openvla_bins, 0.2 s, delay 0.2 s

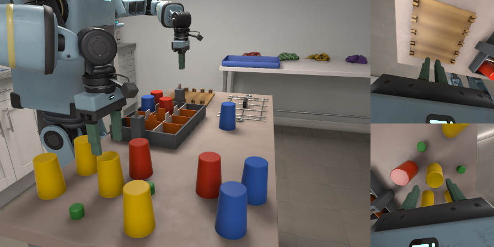R -175 41 606, 0 93 38, -35 35 -87, 66. L -16 -274 1298, 1 93 37, -28 36 -89, 13. Base. Camera 386, -1 -93 -37

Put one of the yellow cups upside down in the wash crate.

128 128 128 128 128 128 154 128 128 128 128 128 128 30 128 128 128
